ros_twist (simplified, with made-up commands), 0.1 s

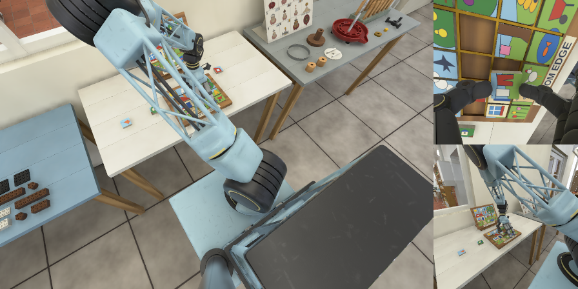R 614 -110 51, -11 9 -99, -99 -11 10, 39, tips 0 -32 158, 30 114 166, 0 30 160, -30 113 166. Camera -7 168 804, 38 -25 -89, -55 -84 0

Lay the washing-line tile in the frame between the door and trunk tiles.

twist: {linear: {x: 0.003, y: -0.024, z: -0.002}, angular: {x: 0.00, y: -0.01, z: -0.34}}
gripper: {position: 0.024}
thumb: {thumb_x: 0.000, thumb_y: 0.000, thumb_z: 0.000}
index: {index_x: 0.000, index_y: 0.000, index_z: 0.000}
middle: {middle_x: 0.000, middle_y: 0.000, middle_z: 0.000}
ring: {ring_x: 0.000, ring_y: 0.000, ring_z: 0.000}
